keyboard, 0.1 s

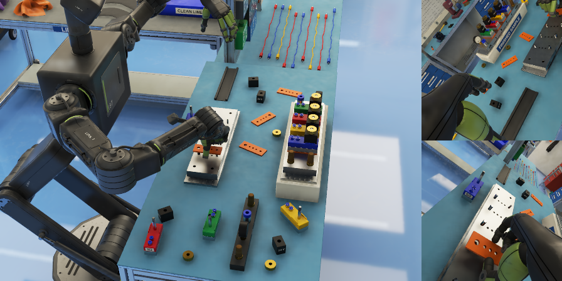R -40 1073 1318, -6 100 4, 22 -3 97, 16, tips 17 25 107, 18 67 109, 6 45 65, -10 42 57, -22 41 52. L -13 919 1764, 0 100 0, -74 0 67, 96, tips 15 12 123, 21 -106 124, 4 -106 125, -13 -107 122, -28 -104 102. Base. Camera 1122, -2 62 79, 100 3 0

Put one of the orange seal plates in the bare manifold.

R> f2 x15
